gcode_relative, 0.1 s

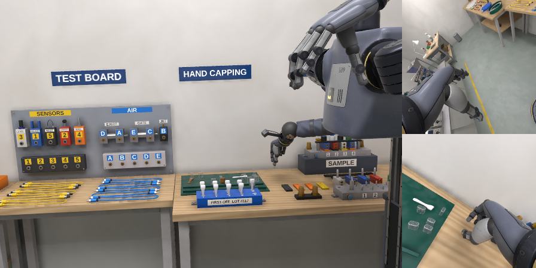R 142 -648 87, 11 -21 -97, 1 -98 21, 12, tips 15 28 124, 15 65 125, 6 44 75, -10 40 66, -22 39 60. L 292 366 485, 0 0 -100, -100 0 0, 96, tips 15 12 123, 21 -106 124, 4 -106 125, -13 -107 122, -28 -104 102. Base. Camera 539 986 505, -4 -99 -17, -100 4 -4

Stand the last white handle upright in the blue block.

T1 G91 G1 X18.7 Y-7.4 Z-4.1 A2.2 B-1.9 C0.5 S14.1
